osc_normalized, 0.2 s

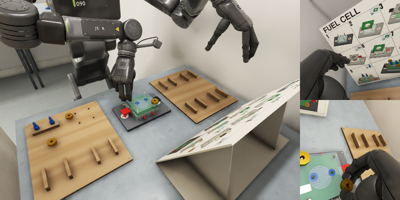R 449 -34 60, 0 2 -100, 70 -71 -1, 17, tips 15 29 124, 25 61 126, 6 61 125, -10 42 56, -22 42 51. L 618 225 235, 0 -1 -100, -94 -33 0, 96, tips 15 12 123, 21 -106 124, 4 -106 125, -13 -107 122, -28 -105 102. Base. Camera 889 -249 446, -63 45 -64, 56 83 3

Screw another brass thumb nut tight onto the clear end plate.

[0.001, 0.002, -0.001, 0.000, 0.001, -0.039, 0.96, 0.000, 0.000, 0.000, 0.000, 0.000, 0.000, 0.000, 0.000, 0.000, 0.000, 0.000, 0.000, 0.000, 0.000, 0.000, 0.000, 0.002, -0.001, 0.000, 0.000, 0.000, -1.00, 0.000, 0.000, 0.000, 0.000, 0.000, 0.000, 0.000, 0.000, 0.000, 0.000, 0.000, 0.000, 0.000, 0.000, 0.000, 0.000, 0.000, 0.000]
